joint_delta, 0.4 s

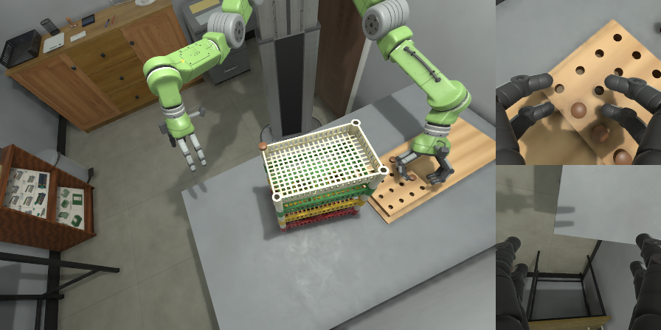R joints 34 -27 91 45 144 112 79, 469 -454 232, 25 -16 -96, 85 51 13, 126, tips 18 -74 147, 18 74 147, -18 74 147, -18 -74 147. L joints 15 -3 53 30 46 -62 55, 644 250 62, 56 -25 -79, -41 -91 0, 53, tips 18 35 135, 18 -35 135, -18 -36 134, -18 35 134. Torso joints 812. Base. Camera 903 -206 807, -51 -9 -86, 13 97 -18

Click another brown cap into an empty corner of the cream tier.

Ri500500500m500500500 L498501495499497507498501t500500499i500500500m500500500r500500500 B500500500
